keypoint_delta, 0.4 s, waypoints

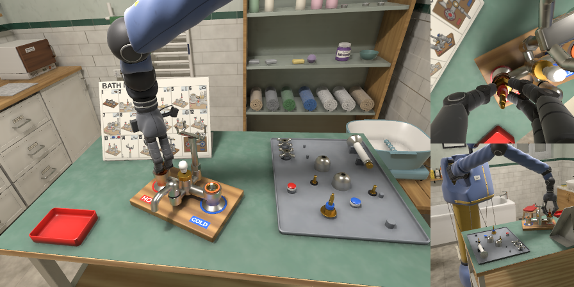R -194 437 596, 0 100 0, 52 0 -85, 19, tips 0 -21 177, 15 21 178, -15 20 178. Base. Camera 552, -3 54 84, 100 6 0

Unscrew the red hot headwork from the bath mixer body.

R500499500495500471502500530t500514495i500488496m500490496 B500500500
